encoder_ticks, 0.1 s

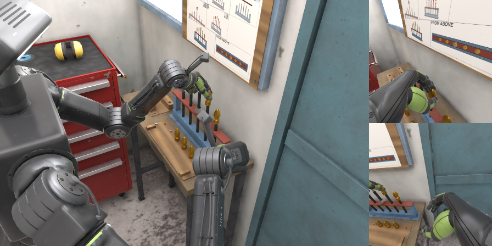R joints 40 52 -31 127 53 -68 80, 476 -137 239, 12 67 -74, 98 -18 0, 40, tips 15 19 124, 24 75 125, 6 74 125, -10 40 66, -22 39 60. L joints 47 1 -26 102 -19 -109 90, 597 125 250, 55 -25 -80, -41 -91 -1, 15, tips 18 -32 124, 24 -61 126, 6 -62 125, -10 -43 56, -22 -42 51. Torso joints 428. Base. Camera 78 -614 818, 39 69 -61, 87 -49 1
2500,2641,1692,3497,2653,1274,2959,40,15,19,124,24,75,125,6,74,125,-10,40,66,-22,39,60,2577,2054,1748,3209,1827,804,3077,15,18,-32,124,24,-61,126,6,-62,125,-10,-43,56,-22,-42,51,428,0,0,2048

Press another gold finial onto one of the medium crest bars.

2499,2642,1692,3497,2653,1274,2960,41,16,19,124,24,75,125,6,74,125,-10,40,66,-21,39,60,2577,2054,1748,3210,1826,804,3077,0,20,-62,111,21,-45,119,5,-47,118,-10,-44,55,-21,-42,51,428,0,0,2048
